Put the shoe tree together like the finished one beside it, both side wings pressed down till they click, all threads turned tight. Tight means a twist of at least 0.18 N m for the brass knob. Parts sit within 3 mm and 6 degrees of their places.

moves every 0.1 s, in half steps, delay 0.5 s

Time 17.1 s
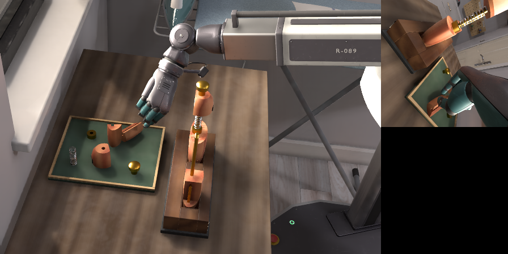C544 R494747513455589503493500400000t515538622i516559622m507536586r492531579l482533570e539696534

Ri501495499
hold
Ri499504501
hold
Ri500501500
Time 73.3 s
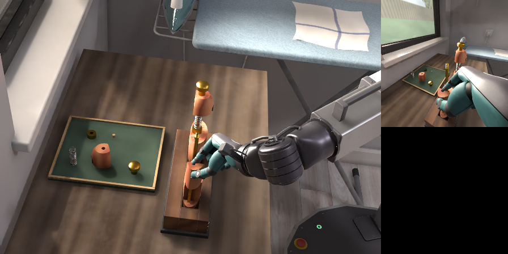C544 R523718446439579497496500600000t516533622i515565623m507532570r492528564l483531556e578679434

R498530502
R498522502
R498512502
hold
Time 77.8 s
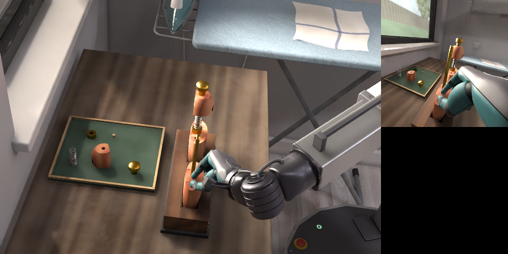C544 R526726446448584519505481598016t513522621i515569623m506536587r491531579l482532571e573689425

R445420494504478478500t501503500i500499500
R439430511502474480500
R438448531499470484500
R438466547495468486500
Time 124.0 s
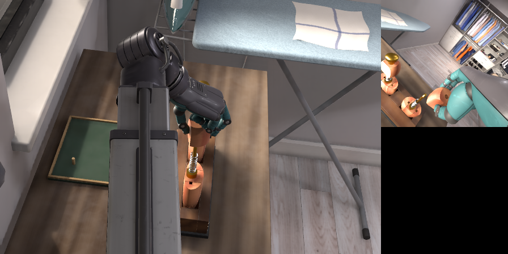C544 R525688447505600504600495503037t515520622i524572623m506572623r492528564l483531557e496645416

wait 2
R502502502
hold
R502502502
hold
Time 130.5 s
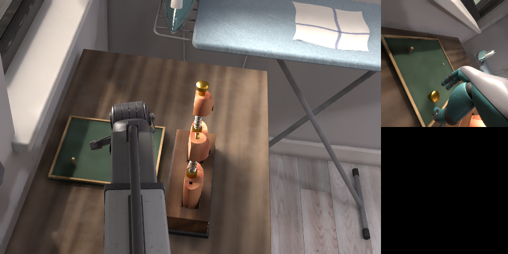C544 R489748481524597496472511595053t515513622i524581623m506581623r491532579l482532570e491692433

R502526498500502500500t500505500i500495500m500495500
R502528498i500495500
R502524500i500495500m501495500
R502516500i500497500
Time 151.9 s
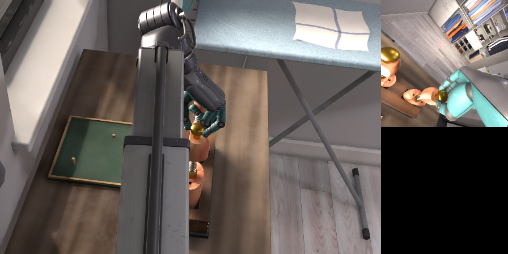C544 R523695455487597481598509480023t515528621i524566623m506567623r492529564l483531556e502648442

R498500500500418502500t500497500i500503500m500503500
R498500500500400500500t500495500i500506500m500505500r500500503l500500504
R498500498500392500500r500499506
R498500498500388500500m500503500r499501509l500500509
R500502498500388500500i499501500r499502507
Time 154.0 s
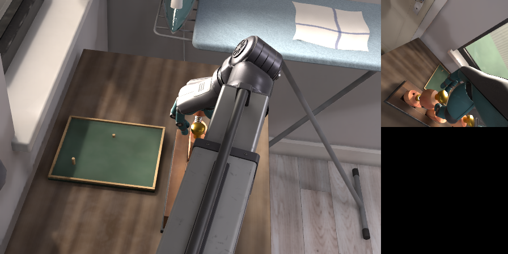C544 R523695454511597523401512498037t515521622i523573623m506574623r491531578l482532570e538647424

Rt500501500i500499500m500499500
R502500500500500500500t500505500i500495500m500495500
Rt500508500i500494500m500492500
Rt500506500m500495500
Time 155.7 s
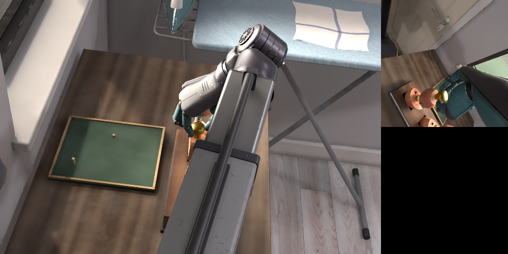C544 R523695455511597522401511501022t515528622i523565623m506567623r492529572l483531563e538647423

R500502506502612498500i499493498
R500502506502612498500
R502502506502612498500r500500497
R502502506502610498500
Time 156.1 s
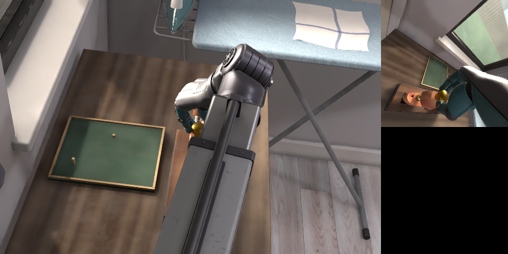C544 R523695454522597510425510565022t515529622i523565623m506566623r492528568l484531558e527648409

R504502506502610498500
R504502506500612498500
R506500504500612498500
R506500504500612498500
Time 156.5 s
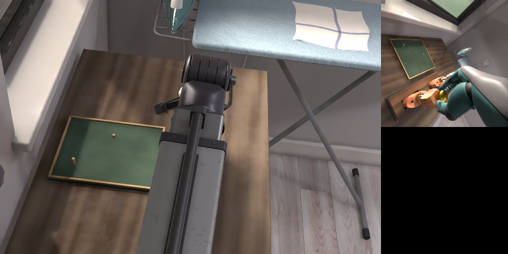C544 R522695455522597492495510599022t515529621i524565622m506566623r492528566l484531556e512648408

R506502502498612498500
R504500502498608500500
R504500502498590500500
R504500502498570500500
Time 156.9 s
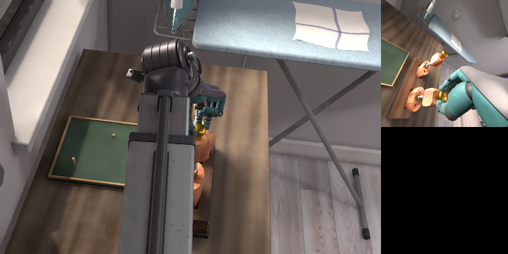C544 R522695455509597479568509573022t515529621i524565622m506567623r492528565l484531556e501648420

R504500500498540500500
Rt503516495r500501498
Rt503513496i499494499m500492497
Rt502511497i499496499m500493498
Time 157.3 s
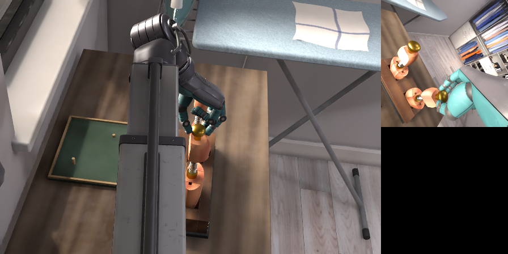C544 R523695455491598480599509504022t514529621i524565622m506567623r492528565l484531556e500648437

Rt501508498m500495499
Rt500503499i500499499m500498499r500500499
Rt499500500i500499500m500500499r500499500l501500500
Rt500499500i500501500l501500500
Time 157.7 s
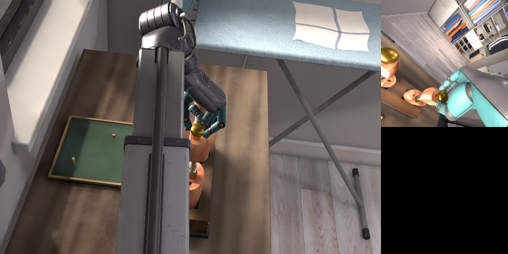C544 R523695455487597482597509479022t515529621i524565622m506567623r492528564l484531556e502647442

R502500502500496500500m500501500l499500500
R500500502500474500500t500499500i500501500l499500500
R498500502498446500500t500497500i500503500m500503500r500501500
R498500500498418500500t500495500i500505500m500505500r500500503l500500502
R498500500500398500500i500506500r499502506l500500509
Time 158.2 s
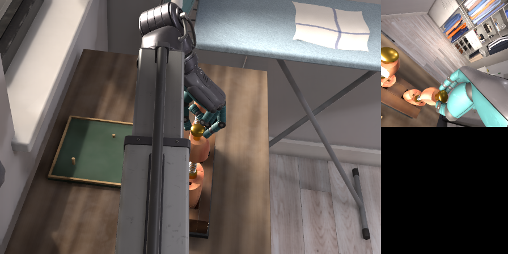C544 R523695455487597482597509480025t515527622i524566623m506568623r493528565l484531556e502647442

R498500498500390500500r499501509l500501507
R498502498500388500500r499501504l500501506
R500502498500388500500r500501503
R500500496502390502500r500501503l500500503
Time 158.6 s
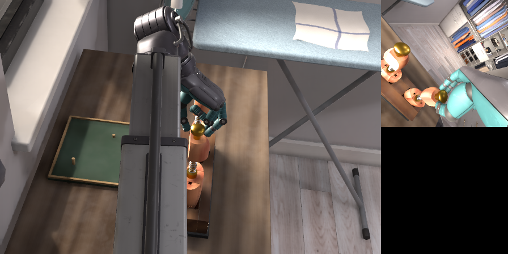C544 R522695455494597477598509515031t515524622i524569622m506571623r493528565l483530556e499648435

R500500496502388502500
R500500496500388502500r500501503l500501502
R502500496500390502500r500501503l500501505
R504500498500390504500
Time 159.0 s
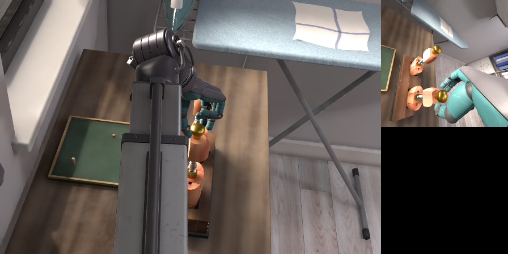C544 R522695455513597479558510581037t515522622i524574623m506573623r492530573l483531564e503648417

R504500498500390504500
R506500498500388502500
R506500498500388502500
R506500500498388502500
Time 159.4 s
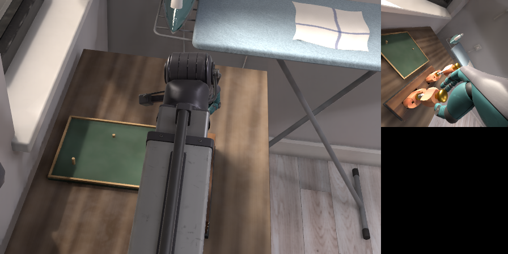C544 R522695454525597494481511598037t515522622i524574623m506574623r492531577l482532567e516648407

R506500502496390502500
R506500502496394502500
R506500502498412502500
R504500502498434502500
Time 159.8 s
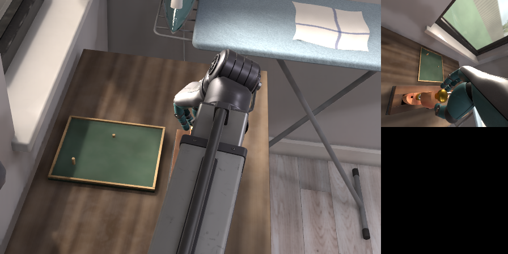C544 R523695454522596514416511554037t515522622i524574623m506574623r492531579l482532570e530648412

R502500502496464502500
R502500502
R502500500498498500500
hold
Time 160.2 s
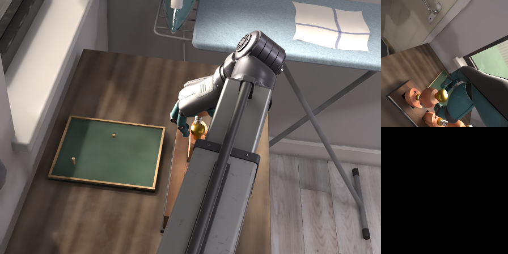C544 R523695454508596525402512483037t515521622i524574623m506574623r492531579l482532570e539647427

hold
hold
Rt500503500i500499500m500497500
Rt500507500i500495500m500493500
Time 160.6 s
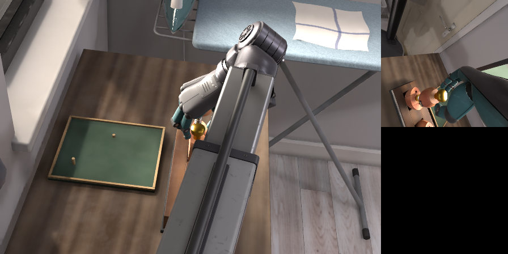C544 R523695454503597525406511467037t515521622i524574623m506574623r492531579l482532570e539647431

Ri500492500m500495500
Ri500492500m500495500
Rt500503500i500498500m500495500
Rt500503499i500502500m500499499r500500499
Rt501510497i499499499m500497498r500499496l500500498
Rt502516495i499494499m499494497l501499496
R502500502500514500500t501511497i499495499r500499496
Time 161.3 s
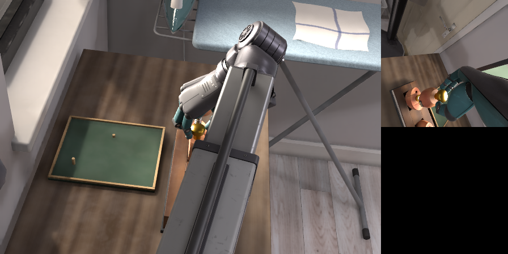C544 R523695454503597525406511468025t515527622i524567623m506568623r492531579l482532570e539647431

R500500502500536502500r500499496l502499496
R498500502502564502500i499495499m500493498r500499496l501500496
R498500502502590500500t501511496i499494499r500499496l501500496
R496500500500606500500t502513496m500492498r500499496l501500496
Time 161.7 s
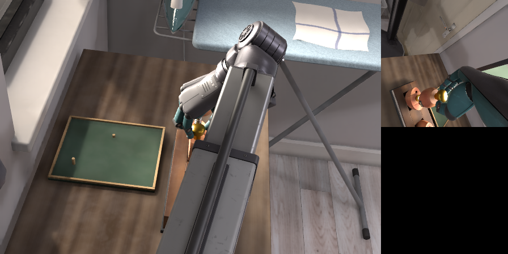C544 R523695454503597525406511468024t515529621i524568622m507567622r492531577l482532569e539647431

R496502502500610500500t502515495i499493499m500491497r500499496l501500496
R498502504502612500500t502516495r500499496l500500497
R498500504502610498500i499492498m500491497r500499496l500500498
R500500504502610498500r500500496l500500498
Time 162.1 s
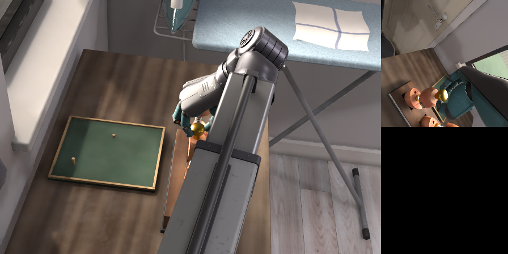C544 R523695455510597523401511501023t515529621i523567622m506567622r492530572l483531563e537648422

R500502506502612498500
R500502506502610498500
R500500506502612498500t502517494r500500497
R502500506502612498500
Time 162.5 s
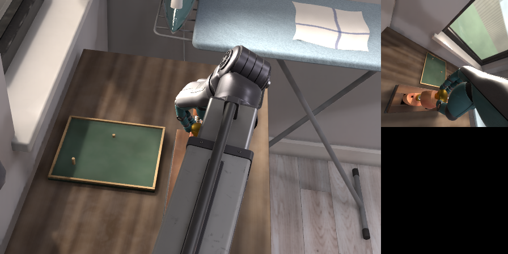C544 R523695455523597506439510578022t515529621i523567623m506566622r492528568l484531558e526648409

R504500506500612498500
R504500506500610498500
R504500506500612498500
R506500504498612498500
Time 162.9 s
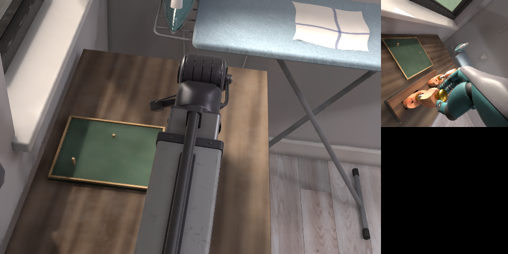C544 R522695455520597488514510599022t514529621i523567622m506566622r492528565l483531556e511648409

R506500502498612498500
R506500502498600498500
R504500502498580500500
R504500500496554500500
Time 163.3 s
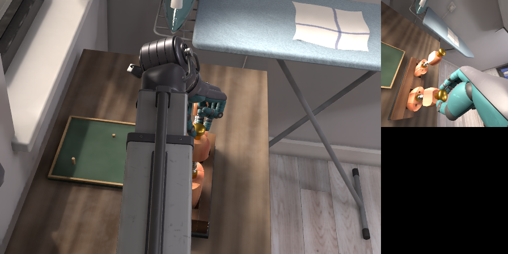C544 R522695455504598479581509558022t514529621i523567622m506566623r492528564l483531556e501648422

R502500500496524500500
R502500502498506500500
hold
hold
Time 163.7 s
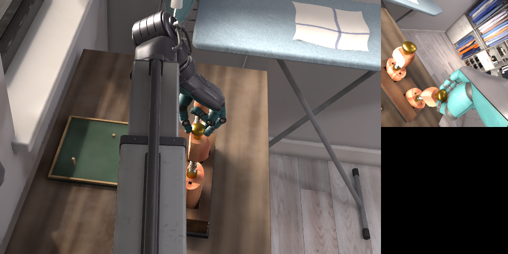C544 R523695455490598481599509497022t514529621i523567622m506566623r492528564l483531556e501648439

Rt502508498i500496500m500495499r500500499
Rt499500500i500499500m500501500r500499500
Rt500499500i500501500r499500500
R502500500500496500500r500500499
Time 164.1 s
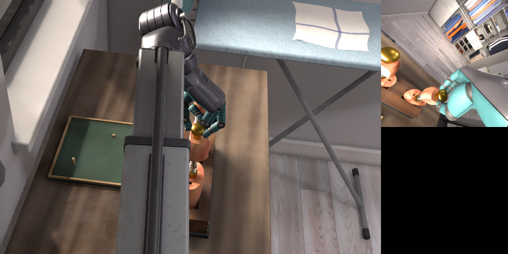C544 R523695455487597482598510480023t514529622i524567623m506567623r492528565l483531556e502648442

R500500500500474500500t500500499i500501500m500501500r500500499
R500500502500446500500t500499500i500501500
R498500502500418500500t500496500i500505500m500505500
R498500500500400500500t500496500m500504500
R498500498500390500500t500496500i500503500r500500503l500500502
R498500498500388500500t501498500m500502500l499500505
R500500496502390500500m500501500r499502507l499501510
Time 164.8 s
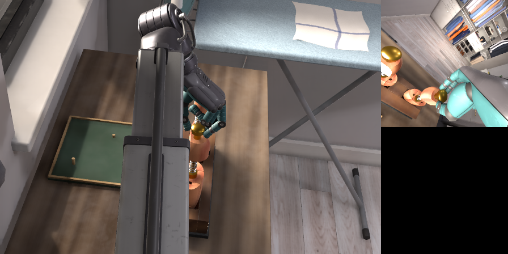C544 R523695455489597480599509493026t514527621i524569623m506568623r492528565l483531556e500648438

R500500496502390502500t501499500r499502506l499501507
R500500496500390502500r500501505
R500500498500388502500r500501503l500500505
R502500498502388502500r500501503l500500505
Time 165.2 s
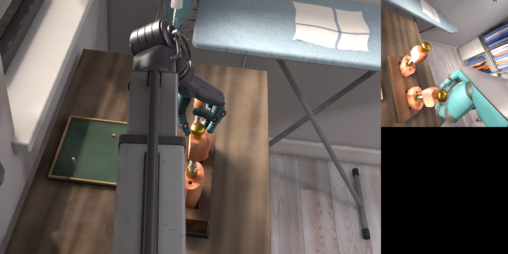C544 R522695455509597477572510568035t514523621i524573623m506573623r492528567l483531558e501648421

R504500498502390502500i500501500
R504500496500388502500r500501502l500501502
R504500498500390504500l500501502
R506500500500390504500
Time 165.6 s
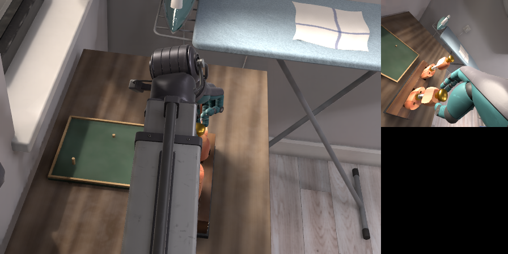C544 R522695455523597490501510599036t515522621i524573623m506573623r492530574l482531566e512648408

R506500500498388502500
R506500500498388502500
R506500502498392502500
R508500501498412502500
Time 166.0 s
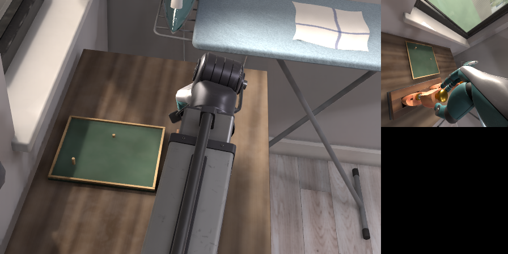C544 R522695454525597507436511576037t515522621i524574623m506573623r492531577l482532569e527648409

R506500502496436502500
R502502502496464500500
R502502502498488500500
R502500500
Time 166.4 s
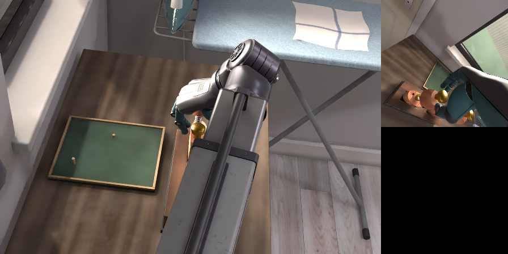C544 R523695455510596524401511498037t515522621i524574623m506573623r492531578l482532570e538648423

hold
hold
hold
Rt500502500i500498500m500496500
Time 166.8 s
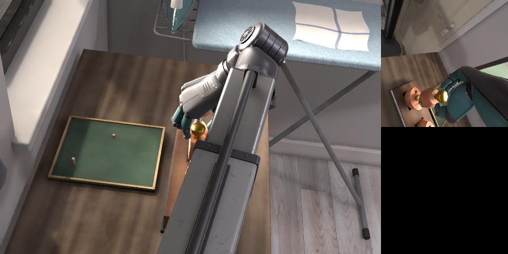C544 R523695455503597525406511468037t515522621i524574623m506573623r492531578l482532570e540648431

Rt500506500i500494500m500495500
Rt500509500i500491500m500495500
Rt500503501i500495501m500495500
Rt500497500i500496500m500495500
Rt500503499i500499499m500498499
Rt501511497i499496499m500497498r500499497l501500498
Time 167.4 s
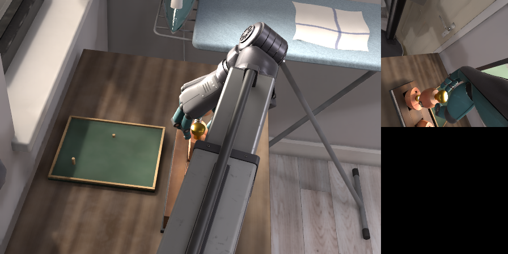C544 R523695455503597525406511468032t515524621i524571623m506570623r492531578l482532570e540648431

Rt501515496i499496499m500497498r500499496l502499496
R500500502500512500500t501512496i499495499m500495498r500499496
R498500502500536500500t501511497i499493499m500493498r500499496l502500496
R498500500500564500500t501511497r500499496l502500496
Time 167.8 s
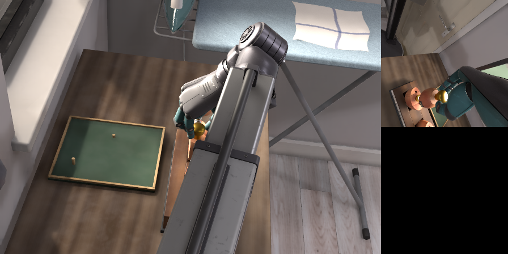C544 R523695455503597525406511468026t515525622i524566623m506566623r492531578l482532570e540648431

R498500500500590500500t502513497r500499496l501499496
R498500502502606500500t502515495i499493498m499492497r500499496l501499496
R496500502502610500500t503517494i499492498m499491497r500499496l500499496
R498502504502610500500r500499496
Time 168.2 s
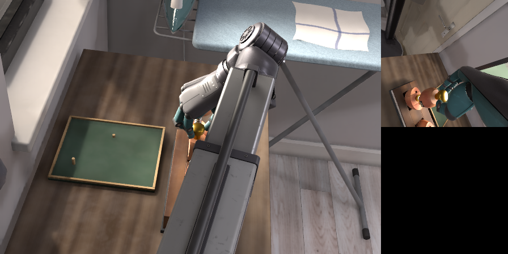C544 R523695455504597524404511475023t515529621i524566623m506567623r492530574l483531567e539648429

R498500504502610498500r500499496l500500498
R500500504502612498500r500500496
R500502506502612498500
R500500506502612498500i499491498l501501499
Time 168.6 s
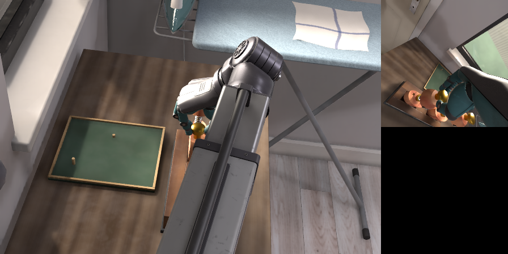C544 R523695455518597516409510540022t515529622i524565623m506567623r492529570l484530561e532648414

R502500506502612498500
R502500506502612498500r499501497
R502500506500610498500
R504500506500610498500
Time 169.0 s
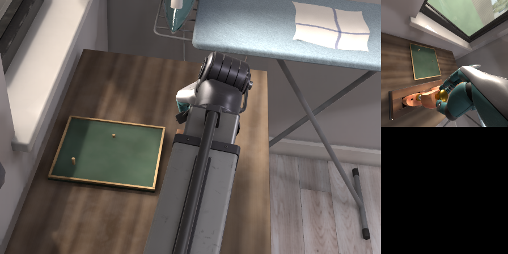C544 R522695455524597496475510596022t515529621i524565623m506567623r492528566l483530558e518649407

R506500506500612498500
R506500504500612498500
R506500504498612498500
R506500502498600498500
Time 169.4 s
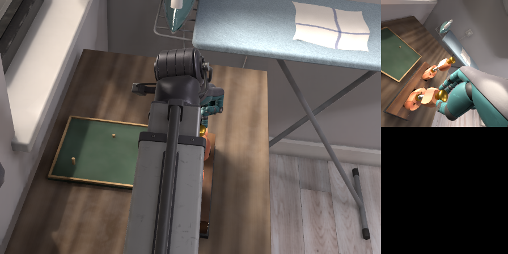C544 R522695455513597481552509585022t515529621i524565623m506567623r492529564l483531557e504648414

R504500502498582500500
R504500500498554500500
R502500500498524500500
R502500500498506500500
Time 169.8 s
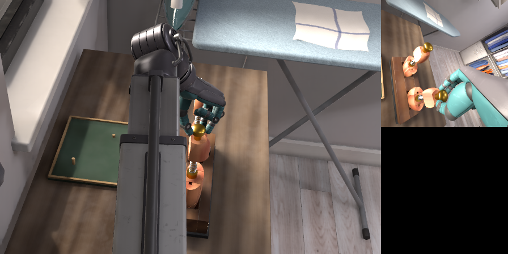C544 R522696455497598479595509531022t515529621i524565623m506567623r492529564l483531556e499648432

hold
hold
Rt501508498i499496499m500496499r500500499l500500501
Rt501500500i500501500m500499500r500500501l499500500
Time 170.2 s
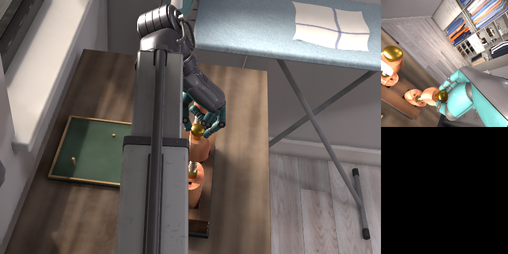C544 R523696455487598482598509480022t515529621i524565623m506567623r492529564l483531556e502648441

Rt500499500m500501500r499500500l501500500
R500500502500496500500r500500499l501500500
R500500502500474500500t500499500i500501500m500501500r500500499
R500500502498446500500i500501500m500501500
R498500500500418500500t500495500i500505500m500505500r500500501l500500501
R498500500500400500500t500495500i500506500r500501507l500500506
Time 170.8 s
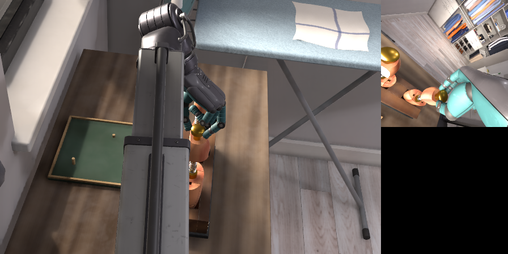C544 R523696455487597482597509480025t515527622i524567623m506568623r492529565l482531556e502648442

R498500498500390500500r500501506l500499507
R498500498500388500500l500501507
R498500496500388500500r499501503l500501504
R500500496500388502500r499501503
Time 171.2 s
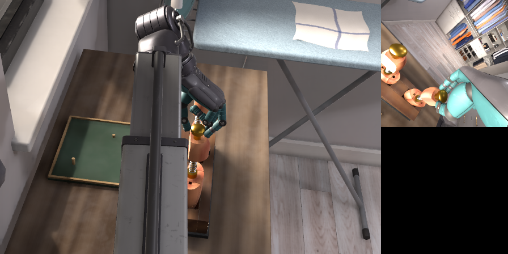C544 R523696455492597478599509506027t515526622i524568623m506569623r492529564l483531556e499648434

R500500498502388502500i499500500r499501503l500501502
R502500498502390502500r500501503l500501502
R502500496500390502500m501500500r500501503l500501502
R504500498500388502500l500501502
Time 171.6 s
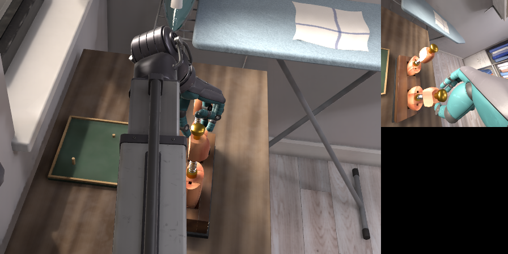C544 R522695455511597478565509575037t515522622i524574623m506573623r492530571l482531563e503648416

R504500498500388502500r500500502l500500505
R504500498500390504500l500500504
R506500498500388504500
R506500500498388502500
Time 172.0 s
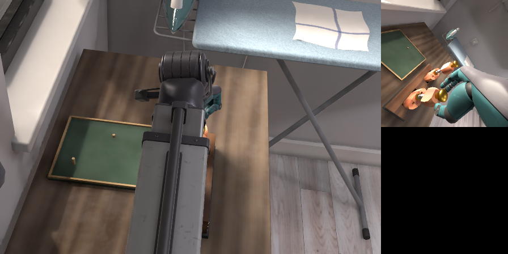C544 R522695455524597492491510599037t515522622i523574623m506573623r491531575l482532566e516648407

R506500502498390502500
R506500502498392502500
R508500501498412502500
R506500502496436502500
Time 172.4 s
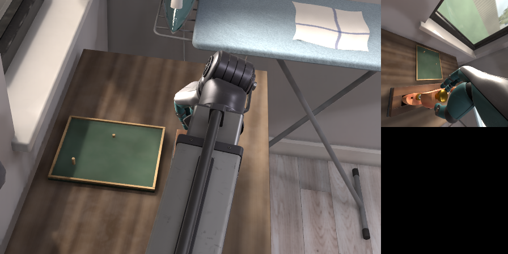C544 R522695454523597512422511562037t515522622i523574623m507573623r491531578l482532570e531648412

R502500502496464500500
hold
hold
hold
